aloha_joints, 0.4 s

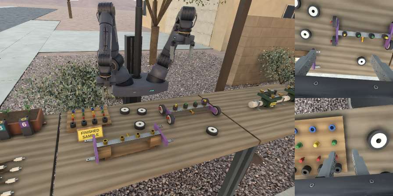R joints -53 14 -76 132 -8 37 -16, 292 -302 141, 0 0 -100, -1 100 0, 32. L joints -28 19 1 75 -18 96 29, 430 113 408, 0 0 -100, 0 100 0, 110. Torso joints 592. Base. Camera 1260 -419 641, -82 34 -47, 35 93 6
[-0.490, 0.328, 0.017, 1.314, -0.311, 1.669, 0.502, 1.00, -0.932, 0.251, -1.332, 2.307, -0.137, 0.649, -0.280, 0.29, 0.592, 0.000, 0.000, 0.000]

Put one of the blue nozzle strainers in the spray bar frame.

[-0.490, 0.328, 0.017, 1.314, -0.311, 1.670, 0.502, 1.00, -0.381, 0.344, -1.017, 2.412, -0.005, 0.341, -0.592, 0.29, 0.592, 0.000, 0.000, 0.000]
